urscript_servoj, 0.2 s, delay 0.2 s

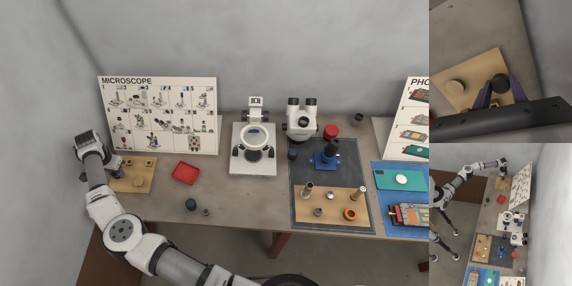R joints -61 87 100 43 85 80 -138, 776 439 23, 1 1 -100, 41 91 1, 37. Torso joints 609. Base. Camera 268 73 924, 53 -2 -85, -17 -98 -8
servoj([-1.0584, 1.5105, 1.7454, 0.7514, 1.4896, 1.3984, -2.4074])
rq_move(169)
set_torso([0.609])
set_base([0.000, 0.000, 0.0000])

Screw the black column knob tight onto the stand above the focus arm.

servoj([-1.0808, 1.5460, 1.7365, 0.8131, 1.4803, 1.4238, -2.4351])
rq_move(254)
set_base([0.000, 0.000, 0.0001])
